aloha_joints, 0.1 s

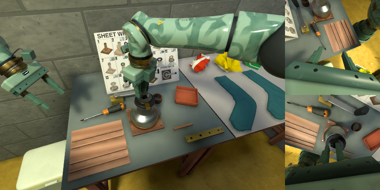R joints 114 -1 -104 70 -103 97 -18, 525 48 953, 0 0 -100, 84 -55 0, 20. L joints 126 71 -124 93 -73 90 -115, 466 346 951, -9 -57 -82, -99 17 0, 63. Torso joints 259. Base. Head 6 46. Camera 180 8 1295, 70 7 -72, 10 -100 0
[2.193, 1.245, -2.167, 1.629, -1.280, 1.567, -2.015, 0.57, 1.983, -0.018, -1.818, 1.227, -1.792, 1.696, -0.309, 0.18, 0.259, 0.000, 0.000, 0.000, 0.100, 0.797]

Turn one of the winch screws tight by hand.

[2.193, 1.242, -2.167, 1.626, -1.280, 1.575, -2.025, 0.57, 1.976, -0.020, -1.821, 1.237, -1.797, 1.690, -0.296, 0.18, 0.259, 0.000, 0.000, 0.000, 0.102, 0.797]
